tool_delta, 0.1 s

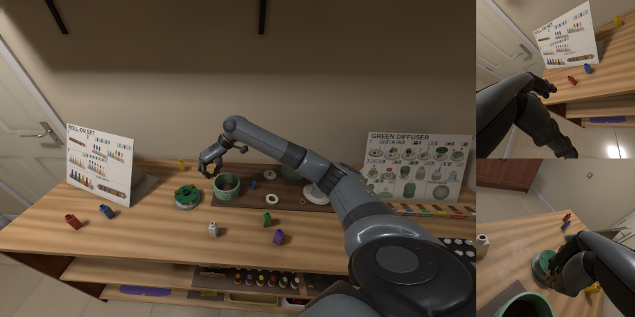R -108 453 474, -8 100 -3, -95 -8 -29, 9, tips 16 33 123, 24 58 125, 6 59 124, -14 42 57. L -548 320 72, -1 100 -1, 43 -1 -90, 96, tips 17 13 122, 29 -106 123, 6 -107 125, -18 -107 121. Base. Head -25 38. Camera 612, 0 62 79, 100 0 0

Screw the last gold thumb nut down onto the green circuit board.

R503551515500502474491t502512497i499493498m500495498r500500500 L500500500500500500500 E501500
